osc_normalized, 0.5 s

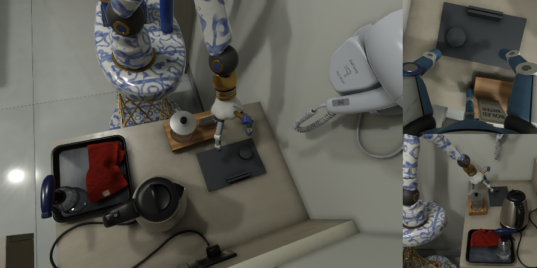R 457 247 53, 48 14 -87, -20 -95 -26, 116, tips 0 -66 147, 57 33 147, -58 33 146. Base. Camera 659 7 673, -33 23 -92, 26 96 14

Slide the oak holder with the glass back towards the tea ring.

[0.005, -0.165, 0.004, 0.000, 0.000, 0.000, -0.67, 0.000, 0.000, 0.000, 0.000, 0.000, 0.000, 0.006, 0.003, -0.001, 0.000, 0.000, 0.000]
